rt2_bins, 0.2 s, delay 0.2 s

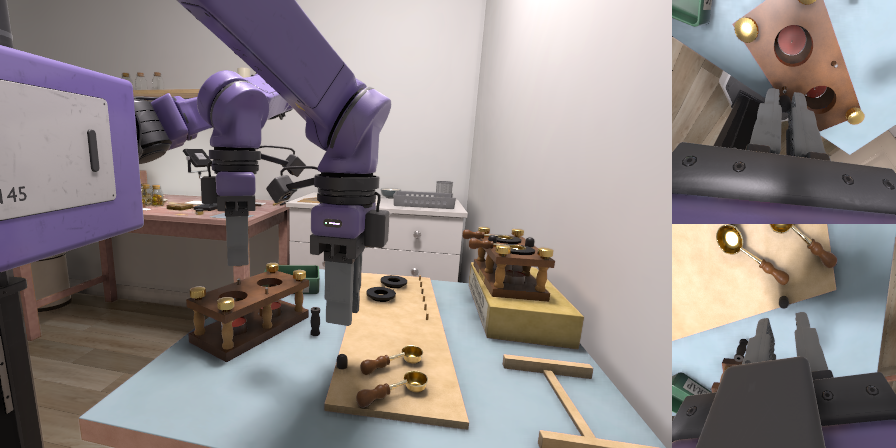R 497 -19 85, 0 0 -100, -17 -99 0, 24. L 329 83 108, -1 0 -100, 38 -93 0, 12. Base. Camera 535 -414 263, -12 97 -20, 99 13 2

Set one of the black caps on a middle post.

0 127 128 110 128 128 128 189 128 128 122 128 128 128 254 128 128 128
